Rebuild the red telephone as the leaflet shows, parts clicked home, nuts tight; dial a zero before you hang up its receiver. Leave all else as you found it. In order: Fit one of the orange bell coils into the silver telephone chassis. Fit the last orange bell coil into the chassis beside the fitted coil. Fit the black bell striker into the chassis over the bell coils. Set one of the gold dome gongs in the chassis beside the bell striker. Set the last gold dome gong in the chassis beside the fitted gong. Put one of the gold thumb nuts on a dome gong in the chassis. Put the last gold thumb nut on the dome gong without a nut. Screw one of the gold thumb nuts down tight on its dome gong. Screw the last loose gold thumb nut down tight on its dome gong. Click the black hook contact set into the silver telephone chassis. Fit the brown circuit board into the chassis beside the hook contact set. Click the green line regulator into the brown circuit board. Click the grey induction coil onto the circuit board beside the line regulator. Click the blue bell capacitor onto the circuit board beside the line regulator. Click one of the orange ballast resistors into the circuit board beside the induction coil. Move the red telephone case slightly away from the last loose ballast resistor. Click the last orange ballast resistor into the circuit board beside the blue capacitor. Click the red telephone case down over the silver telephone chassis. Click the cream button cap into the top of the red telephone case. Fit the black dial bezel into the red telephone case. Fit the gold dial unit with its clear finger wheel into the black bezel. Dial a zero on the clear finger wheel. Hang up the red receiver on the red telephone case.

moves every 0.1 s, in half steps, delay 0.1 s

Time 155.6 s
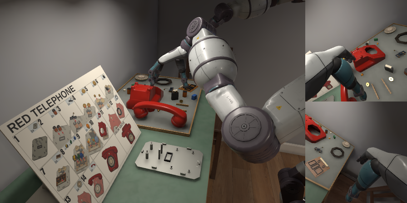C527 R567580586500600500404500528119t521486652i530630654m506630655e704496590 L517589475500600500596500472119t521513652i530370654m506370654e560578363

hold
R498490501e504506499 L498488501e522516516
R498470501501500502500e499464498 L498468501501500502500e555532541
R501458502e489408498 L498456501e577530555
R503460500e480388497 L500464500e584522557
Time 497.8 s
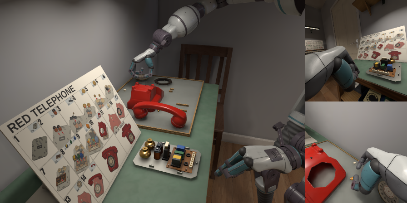C527 R483611540500595468400499496012t524536633i526581635m508554593e599508608 L549615368430570514566556550000t529446600i526441653m508446593e717605381

R500526503
R500516500
R500510500
hold
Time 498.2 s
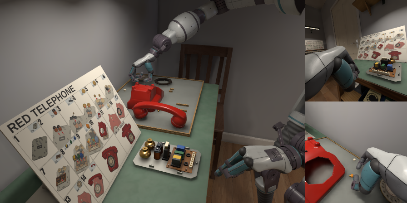C527 R483615540500595468400499496012t524536633i526581635m508554593e600513607 L549615367430570514566556550000t529446600i526441653m508446593e717605381

hold
hold
R500500500
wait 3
L497500502
L495498506500502500500
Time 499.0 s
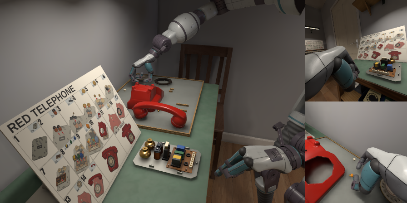C527 R483615540500595468400499496012t524536633i526581635m508554593e600514607 L548615368430570514566556550000t529446600i526441653m508446593e717605382

L490498510501506502500e493500490
Re497494500 L488496514503508500500e489500485
L483496517503510500500e486500481
L481496521504512502500e483500473
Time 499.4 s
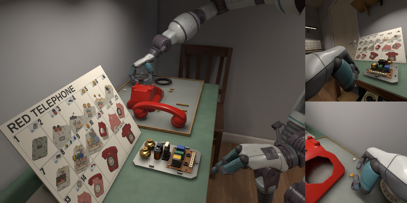C527 R483615540500595468400499496012t524536633i526581635m508554593e599513607 L546614371431570518568556547000t529446600i526441653m508446593e715605379

L478492524504514502500e479500468
L476492528504516502500e476500463
L474490532504518502500e473498460
L474490532504518502500e472496456
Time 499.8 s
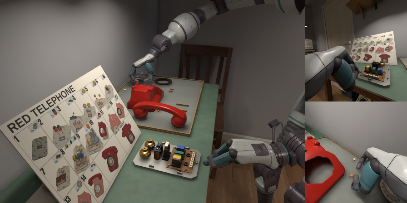C527 R483615540500595468400499496012t524536633i526581635m508554593e599513607 L540613377432568528572556541000t529446600i526441653m508446593e710606372

L472486530505520504500e469494451
L474486532505520504500e467494448
L475484531505522504500e466492443
L477484529505522504500e463488443
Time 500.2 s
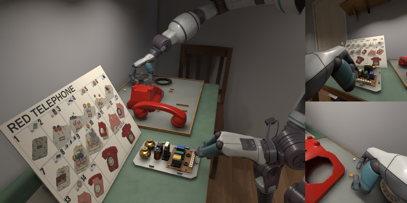C527 R483615540500595468400499496012t524536633i526581635m508554593e599513607 L535610385435565540576557531000t529446600i526441653m508446593e702605362

L475482526505522504500e461484440
L477482522505522504500e459482438
L477482519505520504500e460480435
L479482515505520504500e460476435
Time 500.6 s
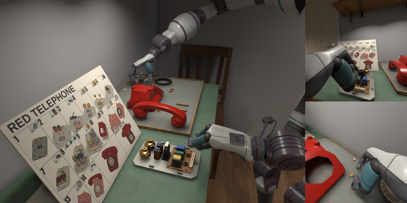C527 R483615540500595468400499496012t524536633i526581635m508554593e599513607 L530606390441562551579558522000t529446600i526441653m508446593e694601350

L480480510505518504500e460472435
L482480503507516502500e461468437
L482480499507516502500e461466437
L481480491504514502500e462464438
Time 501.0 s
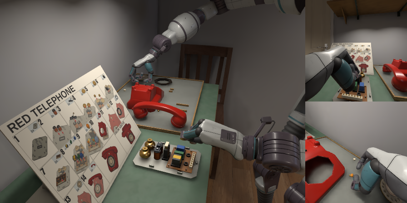C527 R483615540500595468400499496012t524536633i526581635m508554593e599513607 L526601392446558561580559514000t529446600i526441653m508446593e686595337

L481480487504512502500e465464442
L483480483506510501500e466462443
L483480477506508501500e470462445
L481480471506506501500e473460450
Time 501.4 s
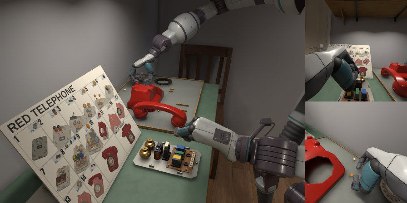C527 R483615540500595468400499496012t524536633i526581635m508554593e599513607 L522597388450556566580559510000t529446600i526441653m508446593e679587325

L482480469504504499500e474460455
L481478464504502499500e476460458
L482484461e479462458
L482482461503500500500e482462461
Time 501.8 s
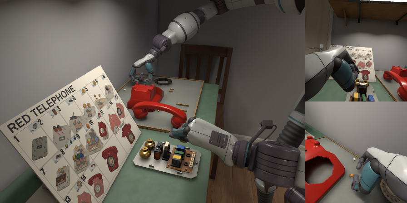C527 R483615540500595468400499496012t524536633i526581635m508554593e599513607 L518593381452554569580559510000t529446600i526441653m508446593e674579316

L482482459e484462465
L484482457502498499500e486464468
L488486459503498498500e490466470
L488486459503496498500e491468472
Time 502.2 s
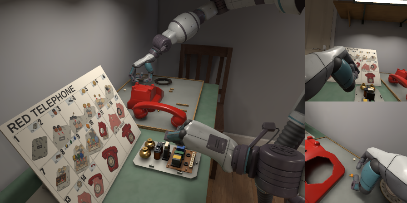C527 R483615540500595468400499496012t524536633i526581635m508554593e599513607 L515589372451553570581558512000t529446600i526441653m508446593e671571309

L487486462502496499500e492470476
L490488465502496499500e493474480
L490488470e495478484
L492492476500496500500e497482485
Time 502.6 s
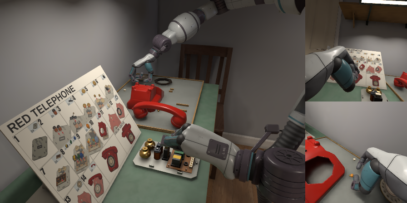C527 R483615540500595468400499496012t524536633i526581635m508554593e599513607 L512586364450552569581557515000t529446600i526441653m508446593e669565304

L493492478500496500500e498484487
L495494484e498488491
L497496490e499492496
hold
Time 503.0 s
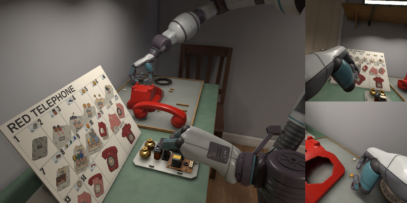C527 R483615540500595468400499496012t524536633i526581635m508554593e599513607 L511585360449552568580557516000t529446600i526441653m508446593e669563302

L499500498
hold
hold
L500512500
L500530500e507532522
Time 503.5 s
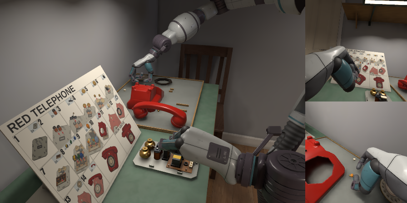C527 R483615540500595468400498496012t524536633i526581635m508554593e599513607 L511586360449552568580557516000t529446600i526441653m508446593e669563303

L501562502
L500584500502498499500
L500590500
L500582500
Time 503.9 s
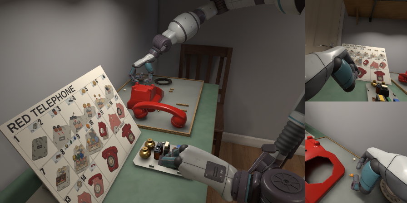C527 R483615540500595468400499496012t524536633i526581635m508554593e599513607 L511602360449552568581556517000t529446600i526441653m508446593e670576313

L500562500e500538540
L500540500e498520524
L500522500e498510511
L500514500e500506507
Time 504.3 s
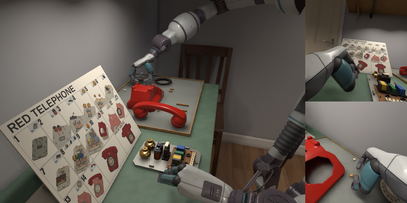C527 R483615540500595468400498496012t524536633i526581635m508554593e599513607 L511611360449552568581557517000t529446600i526441653m508446593e670582320

L500508500e500502503
hold
hold
hold
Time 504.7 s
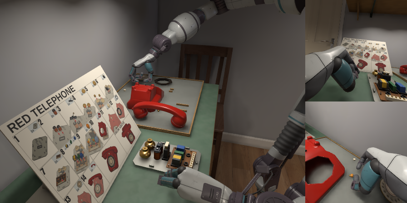C527 R483615540500595468400499496012t524536633i526581635m508554593e599513607 L511613360449552568581557517000t529446600i526441653m508446593e670583320

R500508497500492500500
R500514493500484500500
R498520487500476500500
R497520485498474501500
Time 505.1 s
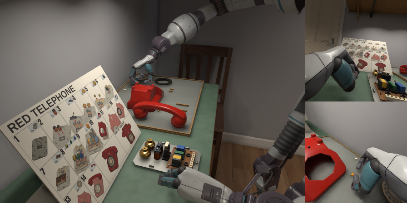C527 R483618539503595469401499485012t524536633i526581635m508554593e599517606 L511612360449552568581557517000t529446600i526441653m508446593e670582320

R499524488498480501500
R501522494
R500518497500498500500
R500514500
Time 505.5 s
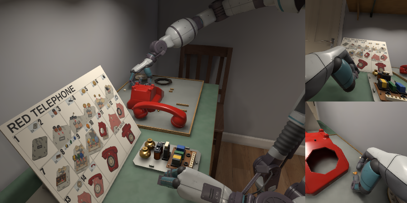C527 R483622537506595468403498476012t524536633i526581635m508554593e599524604 L511612360449552568581557517000t529446600i526441653m508446593e670582320

R500508500
hold
R500500500
Rt500501500i500499500
Rt500505500i500495500
hold
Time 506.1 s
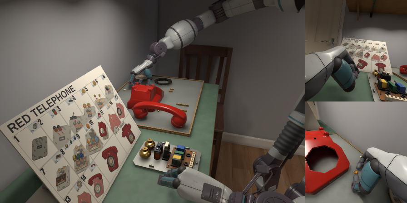C527 R483623537506595468403498476011t524536633i526580635m508554593e599525604 L511613360449552568581557517000t529446600i526441653m508446593e670583320

Ri501495500
Rt500502500i501495500
Rt500502500i501495500
Rt500502500i500495500
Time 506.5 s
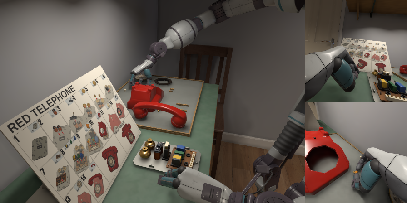C527 R483623537506595468403498476003t524541633i527574635m508554593e599525604 L511613360449552568581556517000t529446600i526441653m508446593e670583320

Rt500503500i500495500
Rt500499500i499500500
Rt500501499i500499499m500500499
Rt501504498i501497498m500499496
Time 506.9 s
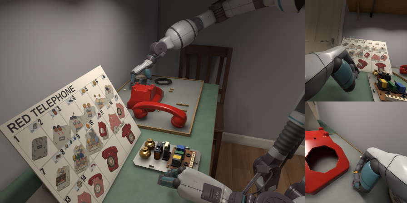C527 R483623537506595468403498476001t524541634i527571636m508554593e599525604 L511612360449552568581557517000t529446600i526441653m508446593e670583320

Rt501505498i501496498
Rt501505498i501495498m500500496
Rm500500496
Rt500505498m500500496
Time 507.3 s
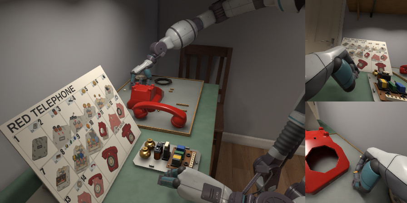C527 R483623537506595468403498476000t524543633i528569635m509554589e599525604 L511613360449552568581557517000t529446600i526441653m508446593e670583320

R500496500m500500496
R500492500m500500496
hold
Rm500500496
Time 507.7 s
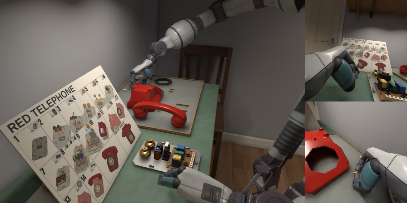C527 R483622537506595468403498476000t524543633i528569635m509554583e599524604 L511612360449552568581557517000t529446600i526441653m508446593e670582320

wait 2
Rm500501498
hold
R500498500
hold
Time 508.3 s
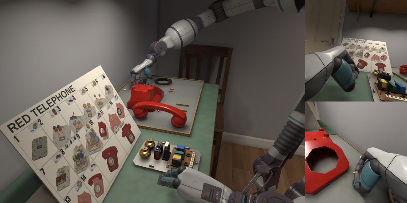C527 R483622537506595468403498476000t524543633i528569635m509555579e599524604 L511613360449552568581556517000t529446600i526441653m508446593e670583320

hold
hold
hold
R499500498e510524497
Re521544495
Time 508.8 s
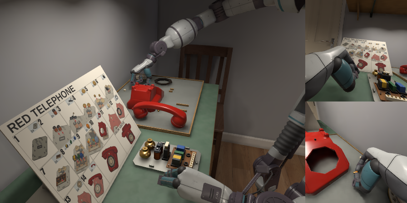C527 R482622537506595469403498476000t524543633i528569635m509555579e600526604 L511612360449552568581557517000t529446600i526441653m508446593e670583320

Re524552492
Re525554489
Re527560485
R499500498e527562483
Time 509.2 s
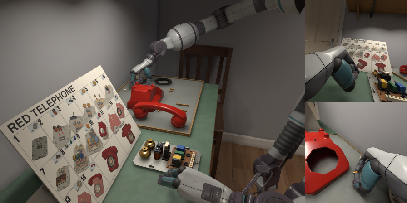C527 R483622537506595468403498476000t524543633i528569635m509555579e605537602 L511612360449552568581557517000t529446600i526441653m508446593e670582320

Re526566478
Re525568474
Re523568471
R500498500500498500500e522568466
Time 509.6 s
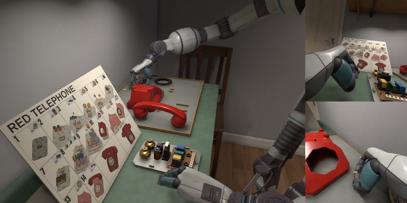C527 R483622537506595468403498477000t524543633i528569635m509555579e611552597 L511612360449552568581557517000t529446600i526441653m508446593e670582320

R500500500e519568461
Re513548471
hold
hold
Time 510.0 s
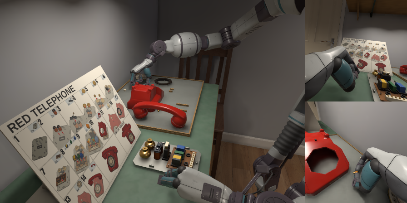C527 R483622537506595468403498476000t524543633i528569635m509555579e614562591 L511613360449552568581556517000t529446600i526441653m508446593e670583320

Rt502505498m500501500
hold
hold
R500490500
